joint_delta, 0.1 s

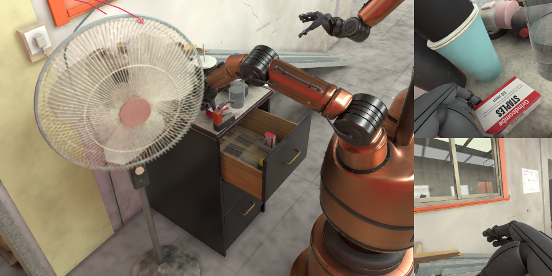R joints -25 11 -4 142 31 -56 26, 486 -77 620, 73 50 -45, 66 -70 29, 81, tips 13 -10 103, 18 89 104, 3 90 105, -11 90 102. L joints 13 63 -3 65 0 22 -12, 648 241 291, -16 -20 -97, -99 -2 17, 29, tips 13 -11 105, 13 -67 106, 5 -37 54, -9 -34 49. Torso joints 187. Camera -425 976 1245, 64 -42 -64, -59 -80 -7

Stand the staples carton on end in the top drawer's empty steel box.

L495496496496500513505485t501485498i501515497m500499498r500499499
